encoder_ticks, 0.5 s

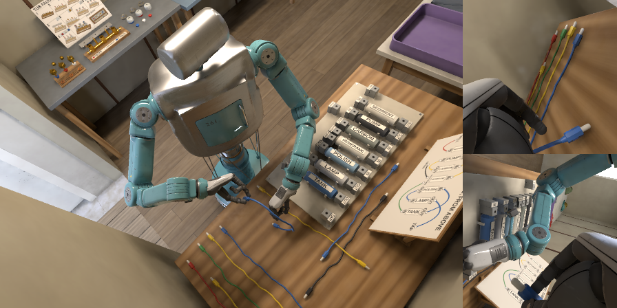R joints 47 37 -31 121 83 -64 -84, 465 -62 310, 72 44 -53, -52 85 0, 3, tips 15 34 124, 16 59 125, 6 45 62. L joints 34 21 -40 97 50 -53 -46, 514 35 83, 42 -12 -90, -19 96 -21, 17, tips 15 -24 124, 15 -69 126, 6 -43 74. Torso joints 358. Base. Camera 775 -72 1147, -50 4 -87, 42 89 -20
2588,2467,1693,3428,2988,1315,1092,3,15,34,124,16,59,125,6,45,62,2430,2289,1590,3147,2611,1448,1528,17,15,-24,124,15,-69,126,6,-43,74,358,0,0,2048

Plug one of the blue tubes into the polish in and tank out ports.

2587,2468,1694,3428,2989,1315,1091,0,16,50,119,18,44,120,6,45,62,2464,2205,1564,2970,2646,1481,1492,17,15,-24,124,15,-70,125,6,-43,74,358,0,0,2048
